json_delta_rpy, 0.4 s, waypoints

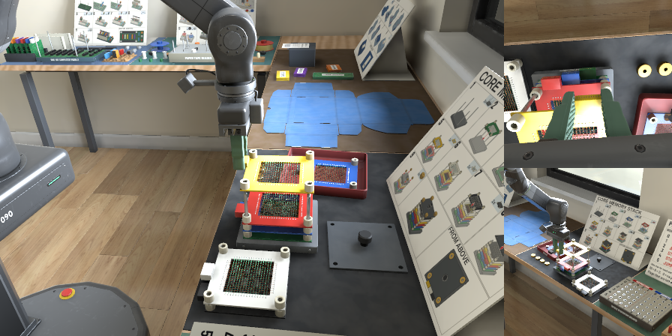R 573 109 879, 0 0 -100, -15 99 0, 27. Base. Camera 789 -516 1241, -26 83 -50, 96 27 -4

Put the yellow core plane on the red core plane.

{"arm": {"position": {"x": 1.8, "y": 0.3, "z": -23.9}, "rotation": {"roll": 0.0, "pitch": 0.0, "yaw": 0.4}, "grip": 0.00}}
